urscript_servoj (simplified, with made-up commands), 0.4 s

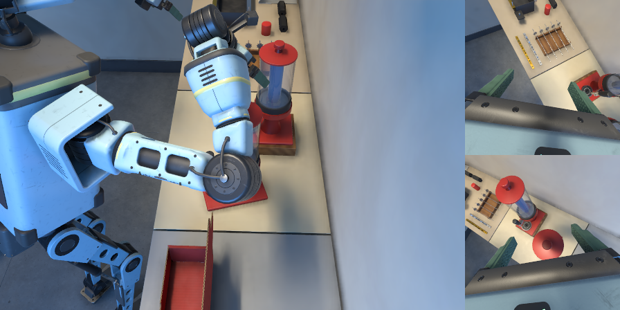R joints 107 77 -50 127 -96 104 55, 399 -386 460, 58 -10 -81, -17 -98 0, 110. L joints 118 24 -86 101 -111 88 76, 546 65 384, 59 0 -81, -1 -100 0, 110. Torso joints 489. Base. Camera -263 -895 1106, 50 42 -76, 65 -76 1
right: servoj([1.8620, 1.3366, -0.8805, 2.2245, -1.6703, 1.8205, 0.9682])
right: rq_move(0)
left: servoj([2.0626, 0.4157, -1.5043, 1.7669, -1.9363, 1.5443, 1.3312])
left: rq_move(0)
set_torso([0.489])
set_base([0.000, 0.000, 0.0000])

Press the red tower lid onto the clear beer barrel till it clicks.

halt
